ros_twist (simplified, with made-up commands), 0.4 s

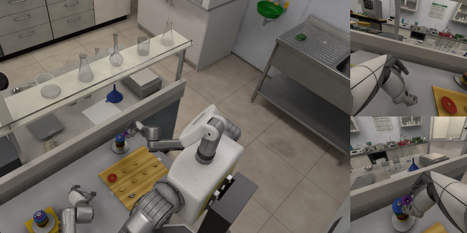R 617 -157 137, 47 45 -76, 70 -72 0, 17, tips 15 27 134, 17 73 135, 7 47 72, -11 44 64. L 520 232 99, 22 -68 -70, -95 -31 0, 45, tips 12 -9 134, 16 -93 136, 7 -47 81, -11 -43 72. Camera -155 612 1523, 35 -58 -74, -77 -63 13

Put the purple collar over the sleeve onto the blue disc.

right_twist: {linear: {x: 0.037, y: 0.034, z: -0.010}, angular: {x: 0.01, y: -0.02, z: 0.00}}
right_gripper: {position: 0.003}
right_thumb: {thumb_x: 0.000, thumb_y: 0.000, thumb_z: 0.000}
right_index: {index_x: 0.000, index_y: 0.000, index_z: 0.000}
right_middle: {middle_x: 0.000, middle_y: 0.000, middle_z: 0.000}
right_ring: {ring_x: 0.000, ring_y: 0.000, ring_z: 0.000}
left_twist: {linear: {x: 0.000, y: 0.000, z: 0.000}, angular: {x: 0.00, y: 0.00, z: 0.00}}
left_gripper: {position: 0.044}
left_thumb: {thumb_x: 0.000, thumb_y: 0.000, thumb_z: 0.000}
left_index: {index_x: 0.000, index_y: 0.000, index_z: 0.000}
left_middle: {middle_x: 0.000, middle_y: 0.000, middle_z: 0.000}
left_ring: {ring_x: 0.000, ring_y: 0.000, ring_z: 0.000}
